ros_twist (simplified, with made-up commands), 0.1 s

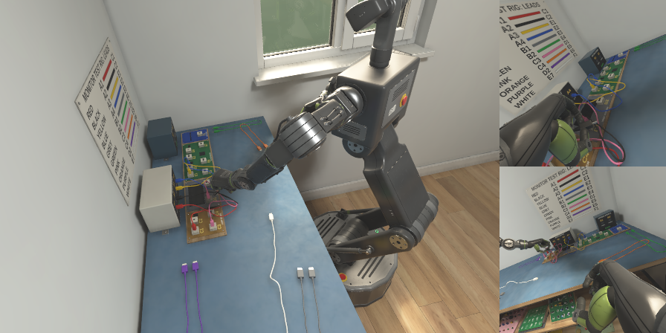R 275 1 134, -49 72 -50, 82 57 0, 9, tips 18 30 106, 18 64 108, 7 43 74, -10 40 66, -21 39 59. L 310 522 101, 31 -3 -95, -94 -14 -31, 2, tips 18 -34 106, 18 -57 108, 7 -45 62, -10 -43 55, -22 -42 51. Base. Camera -378 1005 898, 56 -52 -65, -72 -68 -9

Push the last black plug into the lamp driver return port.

right_twist: {linear: {x: 0.000, y: 0.000, z: 0.000}, angular: {x: 0.00, y: 0.00, z: 0.00}}
right_gripper: {position: 0.009}
right_thumb: {thumb_x: 0.000, thumb_y: 0.000, thumb_z: 0.000}
right_index: {index_x: 0.000, index_y: 0.000, index_z: 0.000}
right_middle: {middle_x: 0.000, middle_y: 0.000, middle_z: 0.000}
right_ring: {ring_x: 0.000, ring_y: 0.000, ring_z: 0.000}
right_little: {little_x: 0.000, little_y: 0.000, little_z: 0.000}
left_twist: {linear: {x: -0.002, y: 0.028, z: 0.001}, angular: {x: 0.17, y: 0.04, z: -0.11}}
left_gripper: {position: 0.000}
left_thumb: {thumb_x: 0.000, thumb_y: 0.000, thumb_z: 0.000}
left_index: {index_x: 0.000, index_y: 0.000, index_z: 0.000}
left_middle: {middle_x: 0.000, middle_y: 0.000, middle_z: 0.000}
left_ring: {ring_x: 0.000, ring_y: 0.000, ring_z: 0.000}
left_little: {little_x: 0.000, little_y: 0.000, little_z: 0.000}
cmd_vel: {linear: {x: 0.000, y: 0.000}, angular: {z: 0.00}}
